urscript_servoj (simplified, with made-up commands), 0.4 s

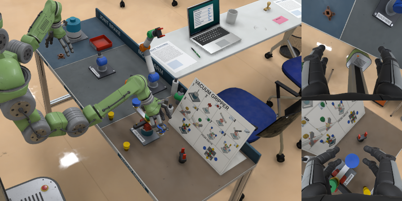R joints -3 14 43 56 124 104 -82, 687 -267 178, 43 -38 -82, -67 -74 -1, 59, tips 18 -37 146, 18 37 147, -18 37 146, -18 -37 146. L joints 38 -8 86 33 125 142 -152, 440 476 185, 3 0 -100, 53 -85 1, 126, tips 18 74 147, 18 -74 147, -18 -74 147, -18 74 147. Torso joints 739. Base. Camera -2 -1156 1400, 40 60 -70, 87 -50 7
right: servoj([-0.0510, 0.2395, 0.7588, 0.9691, 2.1568, 1.8194, -1.4230])
right: rq_move(136)
right: set_thumb([0.018, -0.037, 0.146])
right: set_index([0.018, 0.037, 0.147])
right: set_middle([-0.018, 0.037, 0.146])
right: set_ring([-0.018, -0.037, 0.146])
left: servoj([0.6691, -0.1350, 1.5089, 0.5685, 2.1899, 2.4793, -2.6474])
left: rq_move(0)
left: set_thumb([0.018, 0.074, 0.147])
left: set_index([0.018, -0.074, 0.147])
left: set_middle([-0.018, -0.074, 0.147])
left: set_ring([-0.018, 0.074, 0.147])
set_torso([0.739])
set_base([0.000, 0.000, 0.0000])

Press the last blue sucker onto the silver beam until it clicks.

right: servoj([-0.0484, 0.2444, 0.7571, 0.9615, 2.1574, 1.8249, -1.4291])
right: rq_move(185)
right: set_thumb([0.018, -0.024, 0.146])
right: set_index([0.018, 0.025, 0.147])
right: set_middle([-0.018, 0.025, 0.146])
right: set_ring([-0.018, -0.024, 0.146])
